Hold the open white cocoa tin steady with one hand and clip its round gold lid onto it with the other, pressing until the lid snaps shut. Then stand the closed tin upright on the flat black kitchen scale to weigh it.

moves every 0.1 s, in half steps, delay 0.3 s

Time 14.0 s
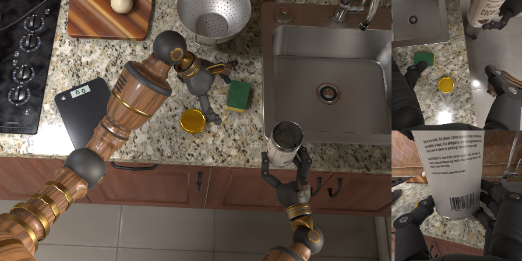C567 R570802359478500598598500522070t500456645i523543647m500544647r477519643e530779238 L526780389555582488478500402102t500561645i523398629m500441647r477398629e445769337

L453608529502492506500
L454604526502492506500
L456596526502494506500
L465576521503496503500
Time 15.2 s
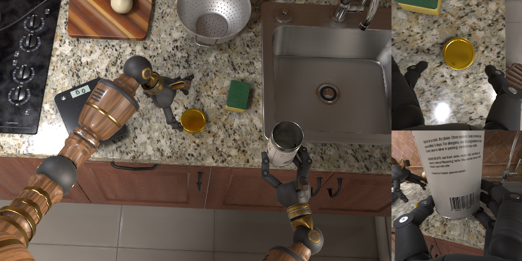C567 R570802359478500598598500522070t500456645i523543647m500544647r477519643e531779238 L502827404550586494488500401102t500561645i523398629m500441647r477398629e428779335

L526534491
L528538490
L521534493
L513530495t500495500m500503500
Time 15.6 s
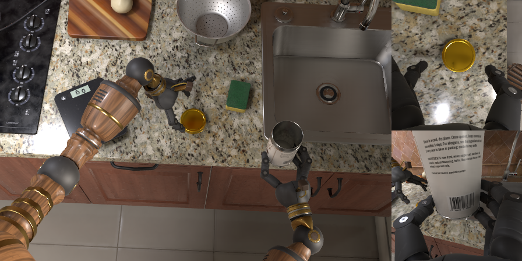C567 R570802359478500598598500522070t500456645i523543647m500544647r477519643e531779238 L505830404550586494488500401102t500561645i523398629m500441647r477398629e430779334

L506528500t500487500m500511500
L504524501t500488500m500511500
L501512497m500511500
Lt500495500m500511500
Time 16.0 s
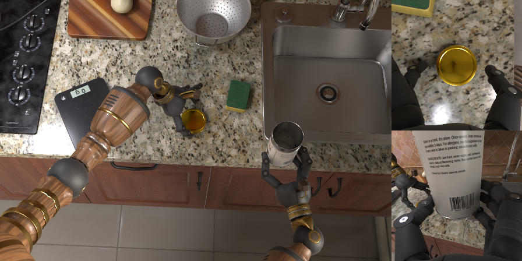C567 R570802359478500598598500522070t500456645i523543647m500544647r477519643e531779238 L510838402550586494488500401101t500560645i523398629m500441647r477398629e435778333

Lt500503500m500508500
L499498498t500488500i500503502m500527497r500503502
Lt500473498i500506505m500544490r500506505
Lt500466496i500507505m500547486r500507505
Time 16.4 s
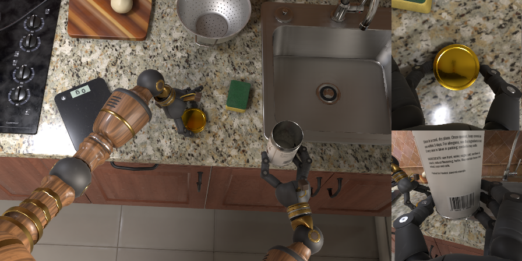C567 R569802360478500598598500522070t500456645i523543647m500544647r477519643e531779238 L510841402550586494488500401081t500550645i523398629m500451647r477398629e436777333

Lt500462494i500506505m500550483r500506505
Lt500459492i500506505m500551482r500506505
L500496500t500460492i500507504r500507504
L500482500t500461492i500507505r500507505
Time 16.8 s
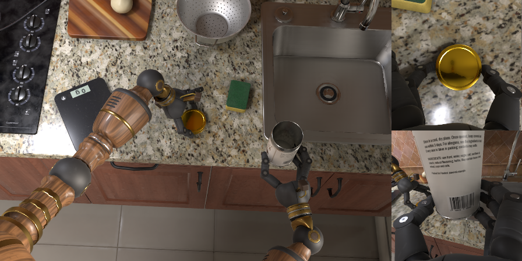C567 R569802359478500598598500522070t500456645i523543647m500544647r477519643e531779238 L510841402550586494488500401077t500552645i523402633m500457647r477402633e436777333

L502462499t500463493i500506504r500506504
L503434497500502500500i500507504r500507504
L508410493500504500500i500505503r500505503
L511394490500508500500
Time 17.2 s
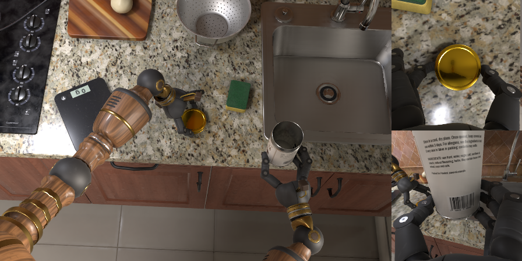C567 R570802359478500598598500522070t500456645i523543647m500544647r477519643e531779238 L510840402550586494488500401077t500550645i523411639m500456647r477411639e436778333

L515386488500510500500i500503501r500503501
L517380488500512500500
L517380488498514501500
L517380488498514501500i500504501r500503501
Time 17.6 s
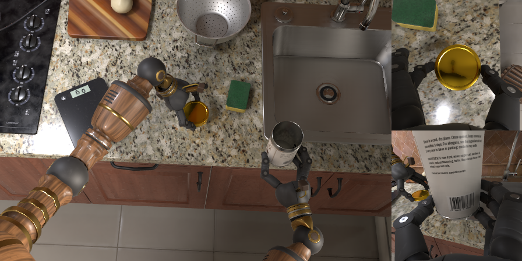C567 R570802359478500598598500522070t500456645i523543647m500544647r477519643e531779238 L512822401550587493485500401077t500550645i523416643m500456647r477416643e435777334

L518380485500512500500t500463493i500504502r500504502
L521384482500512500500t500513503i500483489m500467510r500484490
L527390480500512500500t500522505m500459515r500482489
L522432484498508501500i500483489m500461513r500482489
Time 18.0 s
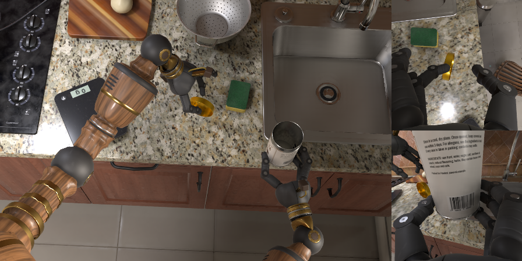C567 R570802359478500598598500522070t500456645i523543647m500544647r477519643e531779238 L516796399548587488476500403016t500527643i523419644m500494637r477419644e440770339

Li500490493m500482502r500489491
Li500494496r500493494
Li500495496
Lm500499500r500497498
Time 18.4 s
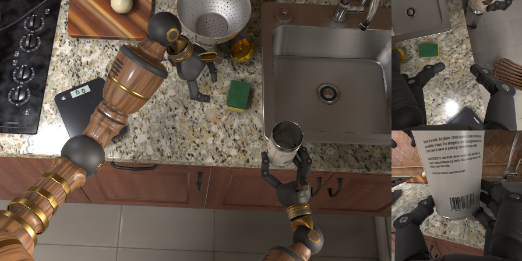C567 R570802359478500598598500522070t500456645i523543647m500544647r477519643e531779238 L521775395547587484468500405050t500535645i523405635m500468646r477404635e447760341

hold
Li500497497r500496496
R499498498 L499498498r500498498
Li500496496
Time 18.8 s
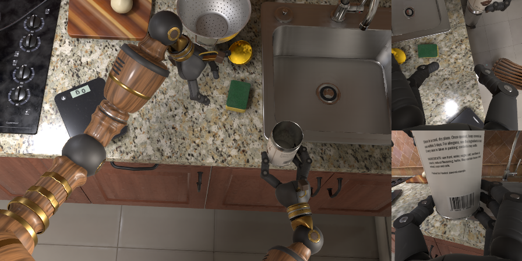C567 R569802360478500598598500522070t500456645i523543647m500544647r477519643e531779238 L521775395547587484468500405062t500541645i523399631m500461646r477401632e447760341

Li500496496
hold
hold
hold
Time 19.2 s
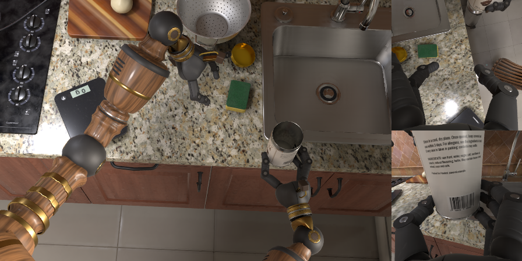C567 R570802359478500598598500522070t500456645i523543647m500544647r477519643e530779238 L521775395547587484468500405062t500541645i523400631m500461646r477398629e447760341

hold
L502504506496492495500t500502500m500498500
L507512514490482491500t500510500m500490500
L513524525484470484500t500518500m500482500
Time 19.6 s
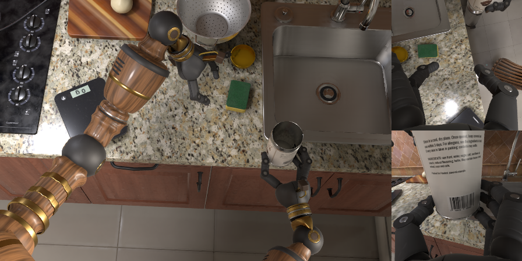C567 R570802359478500598598500522070t500456645i523543647m500544647r477519643e530779238 L521775395547587484468500405062t500541645i523400632m500461646r477397629e447760341

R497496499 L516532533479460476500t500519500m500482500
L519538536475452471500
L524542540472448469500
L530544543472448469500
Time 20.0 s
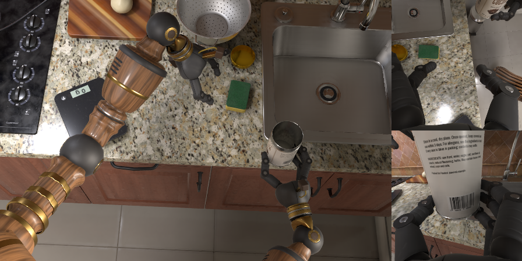C567 R569802360478500597597500522070t500456645i523543647m500544647r477519643e530779238 L523778398555582485481495402076t500547645i523400632m500453647r477397629e445761342

L530544543472446469500
L527544541472446467500
L524542540472446467500
L523542541472444467500
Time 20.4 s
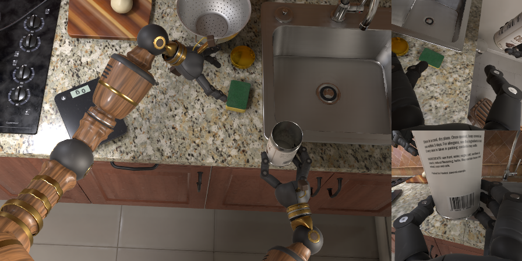C567 R569802359478500598598500522070t500456645i523543647m500544647r477519643e531779238 L528787407575566494514475404101t500560645i523400631m500441647r477397629e439767341

L524542540474444469500
L526540538476450472500
L526534531478456474500
L519524523483466481500
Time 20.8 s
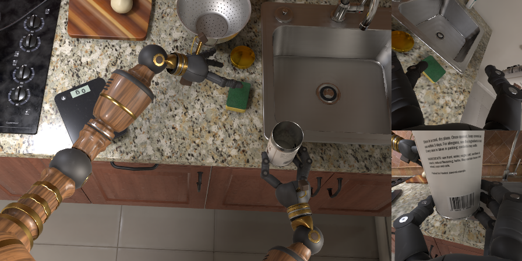C567 R570802359478500598598500522070t500456645i523543647m500544647r477519643e531779238 L535796417587547515540450424102t500561645i523400631m500441647r477397629e437773337

L512516515489476487500
hold
L500502500499496498500
hold
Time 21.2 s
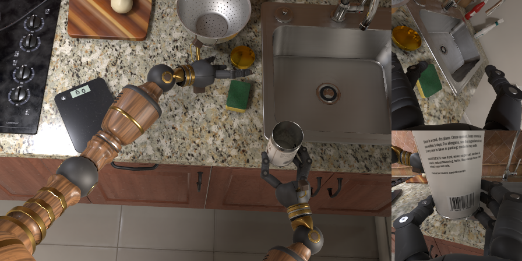C567 R570802359478500598598500522070t500456645i523543647m500544647r477519643e530779238 L540804425586536536550430449102t500561645i523400631m500441647r477397629e441775333

hold
hold
hold
L499496498
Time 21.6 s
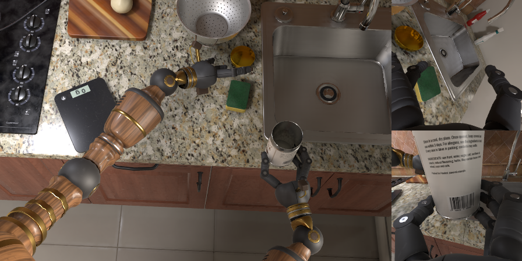C567 R569802359478500598598500522070t500456645i523543647m500544647r477519643e530779238 L540805426585534540551428453102t500561645i523400631m500441647r477397629e442776333

L501496497
hold
hold
hold
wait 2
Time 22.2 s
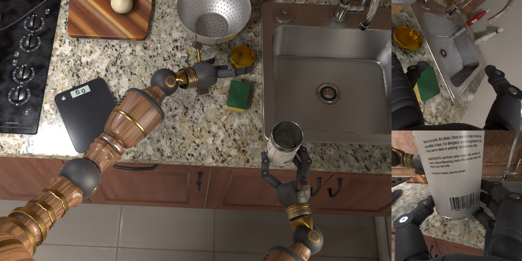C567 R569802359478500598598500522070t500456645i523543647m500544647r477519643e530779238 L541804426585534540551428453102t500561645i523400631m500441647r477397629e443776332

hold
Re497514497 Le498510501
hold
Re495522498 L498498501e496516501
Re495524498 Le496518501
R497498499e492528496 L499498498e496522501
Re495526498 Le496520501
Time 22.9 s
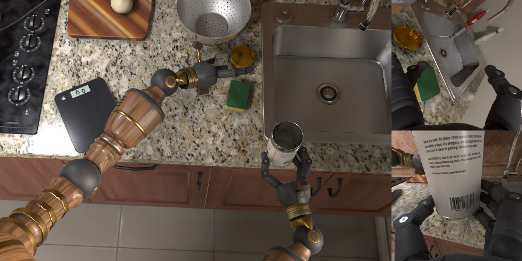C567 R569803359478500598598500522070t500456645i523543647m500544647r477519643e530781238 L541805426585534540551428453102t500561645i523400631m500441647r477397629e442777332

R499496498e495528498 Le496522501
Re495530498 Le496524501
Re496532499 Le497526503
Re496534499 Le497528503
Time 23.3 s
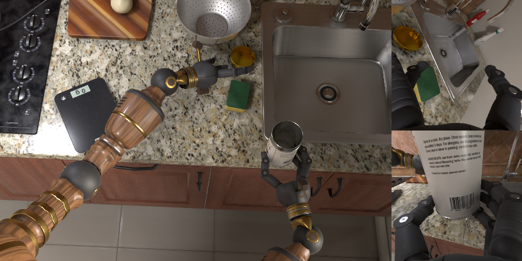C567 R569802360478500598598500522070t500456645i523543647m500544647r477519643e529786237 L541804426585534540551428453102t500561645i523400631m500441647r477397629e442781333

Re496534499 Le497530503
Re496536499 L497496499e498530505
Re496536501 Le498530505
Re496538501 L499494498e499532504
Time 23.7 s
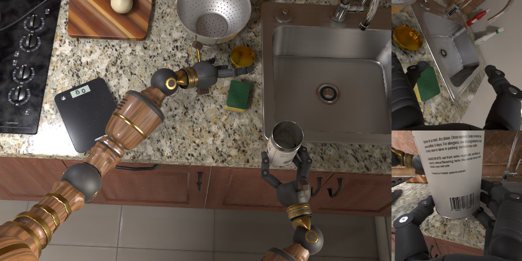C567 R570802360478500598598500522070t500456645i523543647m500544647r477519643e528793237 L541804426585534540551428453102t500561645i523400631m500441647r477397629e441787333

R498496501e497538503 L500498500e500532506
Re499538503 L498498501e500532506
Re499536504 Le500532506
Re499536504 Le503532508
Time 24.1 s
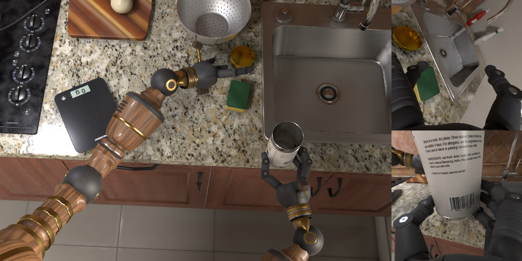C567 R569802359478500598598500522070t500456645i523543647m500544647r477519643e527801237 L541804426585534540551428453102t500561645i523400631m500441647r477397629e441794334

R497494499e499536504 Le503530508
Re500536506 L499498498e503530508
R501496497e502536506 L502500499e504530507
Re504536505 Le504530507
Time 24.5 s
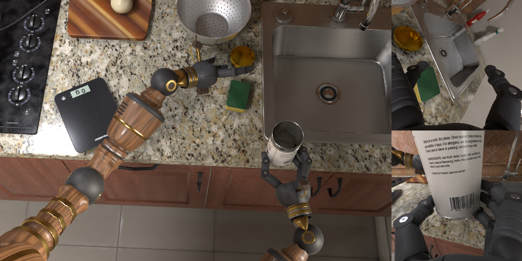C567 R570802359478500598598500522070t500456645i523543647m500544647r477519643e527809238 L540804426585534540551428453102t500561645i523400631m500441647r477397629e441801335

Re502534506 L499496498e505528509
R497496499e503532508 Le503528508
Re503532508 Le505526509
Re504532507 Le505526509
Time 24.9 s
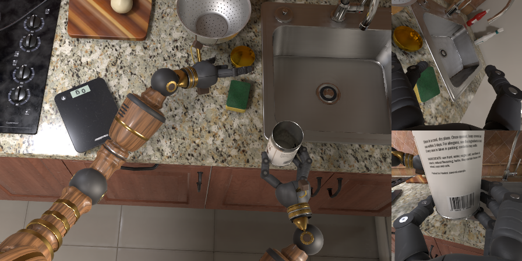C567 R570802359478500598598500522070t500456645i523543647m500544647r477519643e527817239 L541804426585534540551428453102t500561645i523400631m500441647r477397629e442808337

Re504530507 Le505526509
Re507528508 Le507524508
Re507528508 Le507524508
R499498498e507528508 Le507524508
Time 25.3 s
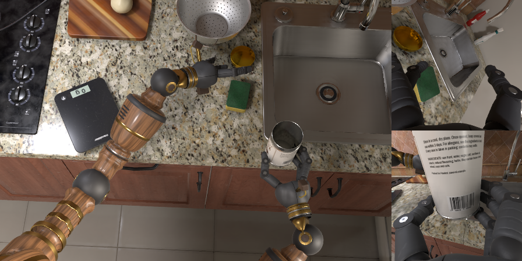C567 R569802359478500598598500522070t500456645i523543647m500544647r477519643e527825240 L541804426585534540551428453102t500561645i523400631m500441647r477397629e443814339

Re507528508 Le507522508
Re507526508 Le507522508
Re507526508 Le507522508
Re507526508 Le509520507
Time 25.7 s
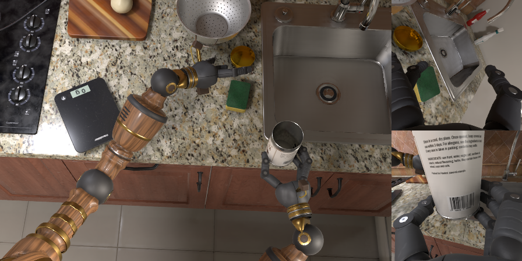C567 R570802359478500598598500522070t500456645i523543647m500544647r477519643e529831242 L541804426585534540551428453102t500561645i523400631m500441647r477397629e444819340

Re508524510 Le509520507
Re508524510 Le509520507
Re508524510 Le509520507
R497494497e508524510 L497496497e509518507
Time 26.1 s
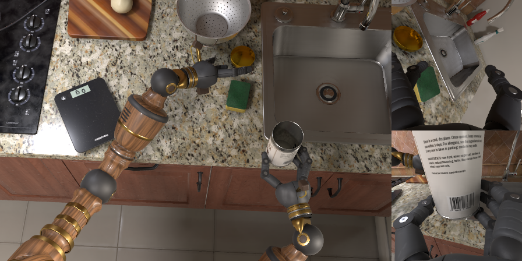C567 R570802359478500598598500522070t500456645i523543647m500544647r477519643e530837244 L541804426585534540551428453102t500561645i523400631m500441647r477397629e446824342

Re510522509 L499498498e509518507
Re511522509 L504500499e513516506
Re511522509 L504500499e513516506
Re509518507 Le510512505
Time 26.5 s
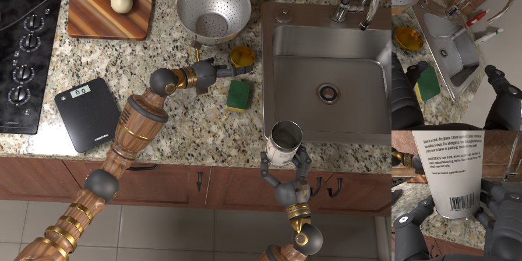C567 R569802359478500597597500522070t500456645i523543647m500544647r477519643e532842246 L540804426585534540551428453102t500561645i523400631m500441647r477397629e447828343

Re506514506 Le508510504
Re506514506 L497498499e506510504
Re506514504 Le505510502
R498500501e504512505 L497498499e503508503
